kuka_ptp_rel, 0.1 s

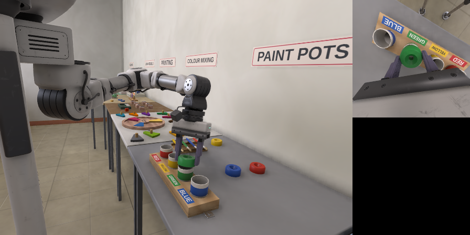R joints -31 98 85 129 71 83 61, 505 -225 870, -18 -7 -98, -36 93 0, 54. Torso joints 559. Base. Camera 97 -594 1130, 67 70 -23, 73 -68 5

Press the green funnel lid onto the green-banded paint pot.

PTP_REL {A1 0.08, A2 0.04, A3 -0.02, A4 0.21, A5 -0.01, A6 -0.09, A7 -0.28}
GRIP(48.1)
